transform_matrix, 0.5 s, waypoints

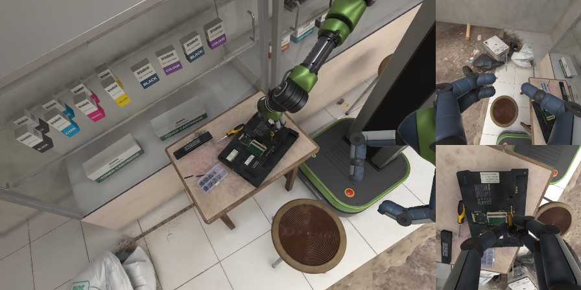R 435 -177 817, -5 1 -100, -38 93 2, 0, tips 0 -7 144, 12 14 146, -12 5 146. L 558 202 1234, 76 0 -64, 1 -100 1, 38, tips 0 28 129, 12 -27 130, -12 -27 130. Camera 734 207 1608, -10 -48 -87, -84 51 -18
right matrix: -0.924 -0.379 -0.046 0.435 -0.379 0.925 0.008 -0.177 0.039 0.025 -0.999 0.817; gripper: 0.000; thumb: 0.000 -0.007 0.144; index: 0.012 0.014 0.146; middle: -0.012 0.005 0.146
left matrix: 0.645 0.006 0.765 0.558 0.008 -1.000 0.001 0.202 0.764 0.006 -0.645 1.234; gripper: 0.038; thumb: 0.000 0.028 0.129; index: 0.012 -0.027 0.130; middle: -0.012 -0.027 0.130

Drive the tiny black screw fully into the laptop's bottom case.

right matrix: -0.128 -0.992 -0.019 0.438 -0.991 0.129 -0.022 -0.175 0.024 0.016 -1.000 0.816; thumb: 0.000 0.001 0.141; index: 0.012 0.001 0.141; middle: -0.012 0.004 0.145
left matrix: 0.645 0.006 0.764 0.558 0.008 -1.000 0.001 0.202 0.764 0.005 -0.645 1.234; gripper: 0.037; thumb: 0.000 0.028 0.130
